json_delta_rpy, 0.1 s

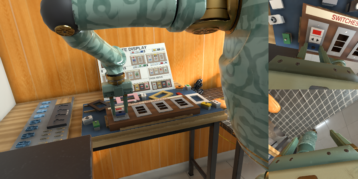R 465 -242 113, 0 0 -100, 0 -100 0, 110. L 215 512 78, 0 0 -100, 34 -94 0, 38. Base. Camera -437 348 408, 93 14 -34, 12 -99 -8

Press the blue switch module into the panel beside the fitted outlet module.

{"left": {"grip": 0.24}}
